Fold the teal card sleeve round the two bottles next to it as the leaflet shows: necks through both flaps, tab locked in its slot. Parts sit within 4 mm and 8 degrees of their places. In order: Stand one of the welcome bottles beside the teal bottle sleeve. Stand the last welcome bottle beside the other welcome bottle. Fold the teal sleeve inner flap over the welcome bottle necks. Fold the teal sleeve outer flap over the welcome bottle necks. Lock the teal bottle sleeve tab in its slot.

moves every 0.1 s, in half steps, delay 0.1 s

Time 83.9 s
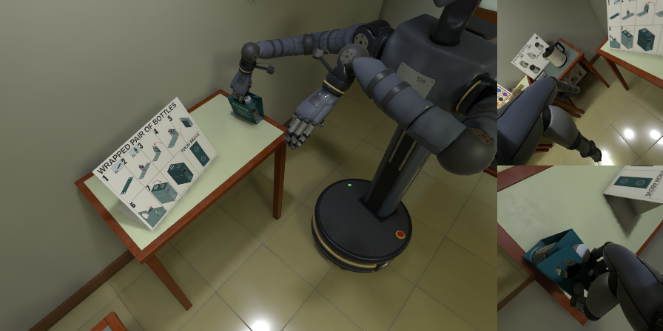C551 R486715527505584554450548428005t517532606i518562609m507543568r490540563l478539557e557678562 L532654402500600500586500551096t515512623i521394624m504394625r487393622l472396602e600619350

R506510511r500500501
R506510511r500500501
R506510513r500500501l501500501
R508510515
R508510515r500500501
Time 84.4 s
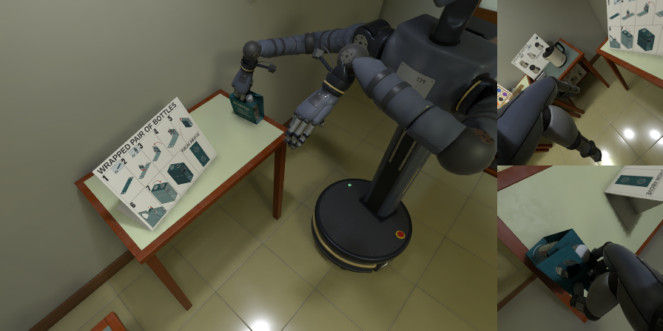C551 R487715529504584554450548428005t517532606i518562609m507543569r490540564l479539558e559678564 L532654402500600500586500551096t515512623i521394624m504394625r487393622l472396602e600619350

R508510515i500499499
R508510515m500500505
R506512513
R506512511
R506512511t500501500
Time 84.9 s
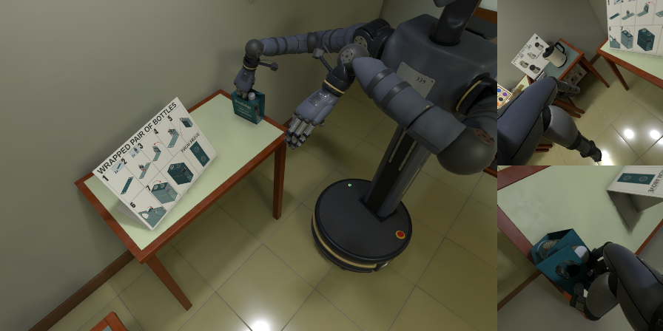C551 R490715532504584554449548428005t517532607i518562609m507542570r490540565l479539559e562679565 L532654402500600500586500551096t515512623i521394624m504394625r487393622l472396602e600619350

R506512511
R506512511
R504512510
R503512508
hold
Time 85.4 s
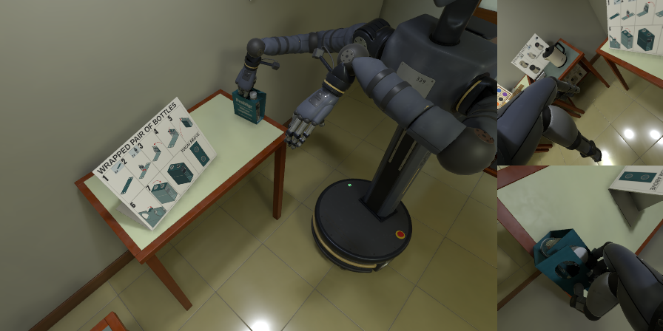C551 R491715533504584554449548428005t517532607i518561609m507542570r490540565l479539559e564679566 L532654402500600500586500551096t515512623i521394624m504394625r487393622l472396602e600619350

hold
R498508500492504501500
R496504499484510504500
R496500499483508507500
R494496499483502511500
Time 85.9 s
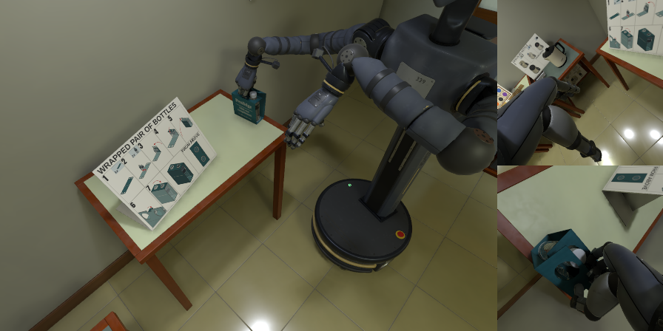C551 R490715532503589546445540427006t516531607i517563609m507542571r490540565l479539559e566682565 L532654402500600500586500551096t515512623i521394624m504394625r487393622l472396602e600619350

R496496499484500513500
R498494500482500513500
R500492502480500513500
R501492504482502513500
R501494504484502513500t501501499
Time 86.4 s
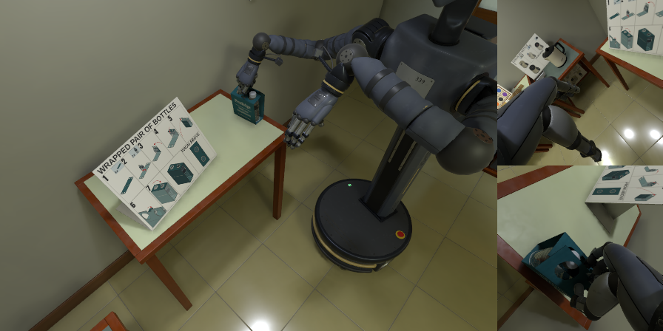C551 R489713532492595531441520422005t517532607i517563609m507542571r490540565l479539559e573690564 L532654402500600500586500551096t515512623i521394624m504394625r487393622l472396602e600619350

R500496502485500510500
R500496502489500508500
R500496502491500505500i501497498
Rt500501500i501496498m499501501l500500499
Rt500502500m499501500r500500499
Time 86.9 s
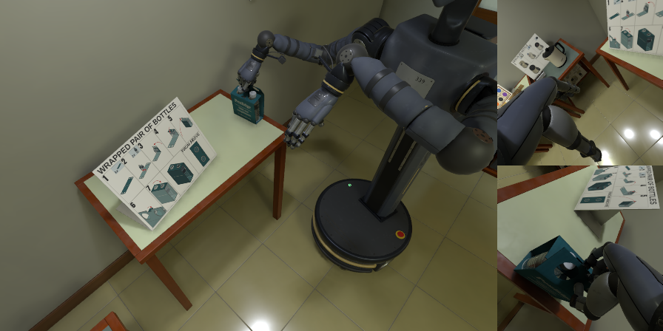C551 R489712532485596522440509421005t517532606i518563609m507543572r490540565l479539558e578694562 L532654402500600500586500551096t515512623i521394624m504394625r487393622l472396602e600619350

Rm500501499r500500498l500501498
Rm500501499
hold
Rt500501500
Rm500500501
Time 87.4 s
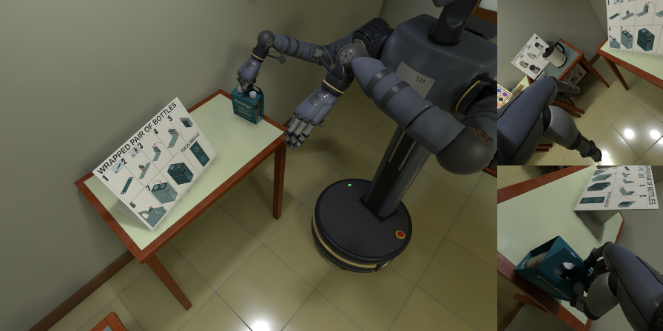C551 R489712532485596522440509421005t517533606i518562609m506544570r490540563l479540557e578694562 L532654402500600500586500551096t515512623i521394624m504394625r487393622l472396602e600619350

Rt500500499i500499499
R493500497500502502500t500500499
R489498494t500499500i500501500m500501500
R489496492t500498501i500502500m500501500
R491496491t500500501i500501500m499500500
R493498491t500499501i500501500m500499500
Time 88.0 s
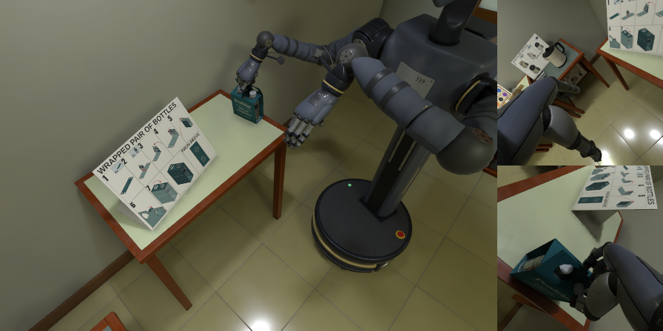C551 R487711530485596522439508421008t517531607i518563609m506544570r490540563l479540557e576693562 L532654402500600500586500551096t515512623i521394624m504394625r487393622l472396602e600619350

R493500491502500500500t500497501i500503500
R490502487506500497500t499490499i499509499m500500502r500500502l500500501
R490504485509500493500t500495499i500503499m500500503
R489508483516500487500t499489499i499508499m500500503l500500502
R487510482522500484500t500495501i499504500m500500502r500500501
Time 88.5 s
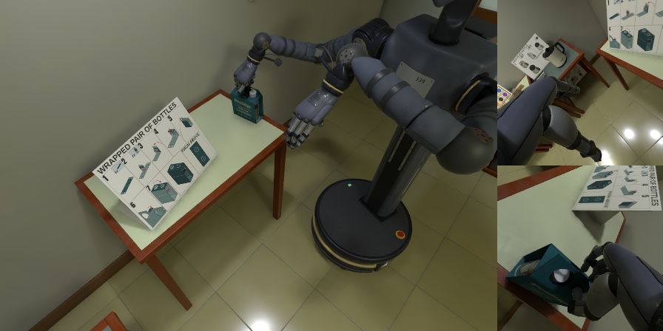C551 R485712527490595530440518422019t517522607i517570608m506543573r490540565l479540558e569689562 L532654402500600500586500551096t515512623i521394624m504394625r487393622l472396602e600619350

R490510485524500482500t498492500i498507500r500500501
R492512489524500482500t498495500i499504500m500500501l500499501
R495512493524500482500t498495499
R495512493523500480500t500497499
R495512495525500480500t500499499
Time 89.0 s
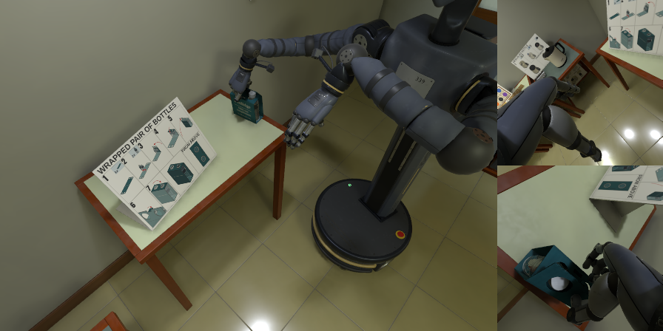C551 R483715525505587549445543429031t515514607i516577608m506543574r490540566l478539559e555678561 L532654402500600500586500551096t515512623i521394624m504394625r487393622l472396602e600619350

R495512497527500480500
R497508496516500487500t500500498
Rt501501498
R502500500500500500500
Rt500501499i500499499
